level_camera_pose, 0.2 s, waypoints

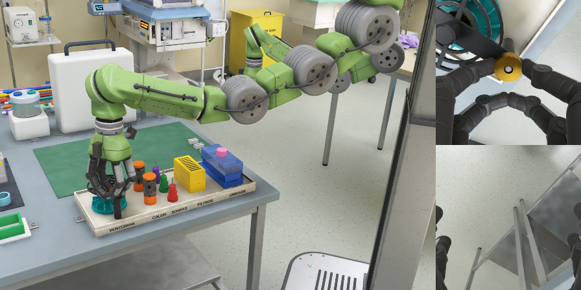R 141 583 1577, 0 100 0, -33 0 -94, 126, tips 18 -74 147, 18 74 147, -18 74 147, -18 -74 147. L -228 555 901, -3 100 -8, 89 -1 -46, 19, tips 19 17 146, 18 -18 146, -18 -5 141, -18 5 140. Base. Camera 650, 1 43 90, 100 -3 0
R535646644500600500467500406126t500500500i500500500m500500500r500500500 L443639475497600492589499454019t500500500i500500500m500500500r500500500 B500500500

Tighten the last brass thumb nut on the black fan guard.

L441639477494600495557499418004t500469483i500543473m500527482r500473483
